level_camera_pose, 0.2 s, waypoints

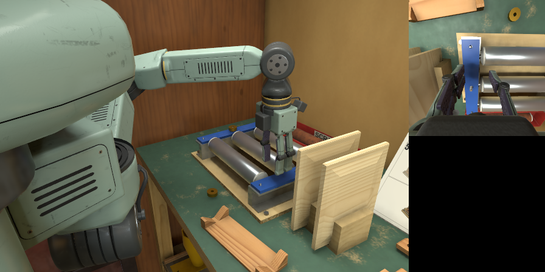R 153 366 622, 3 100 4, -46 -2 89, 52. Base. Camera 477, -2 42 91, 100 6 0
R538592406503600504454498589052 B500500500

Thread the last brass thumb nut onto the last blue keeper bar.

R528591408509599511451495587052
